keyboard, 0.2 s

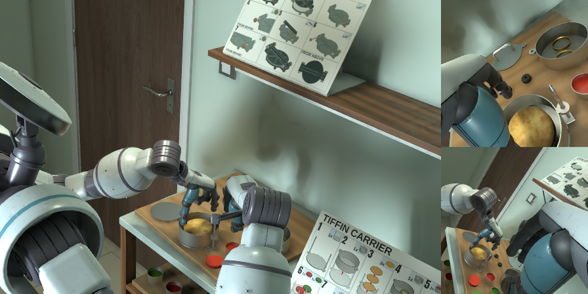R 88 852 1270, -6 91 42, -12 -42 90, 33, tips 22 31 153, 34 84 154, 9 85 154. L 7 1114 1669, 1 100 1, -76 2 -65, 66, tips 21 1 154, 21 -117 155, 8 -54 92. Base. Camera 2075, 3 47 88, 100 -7 0

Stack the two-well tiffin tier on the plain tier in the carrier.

-
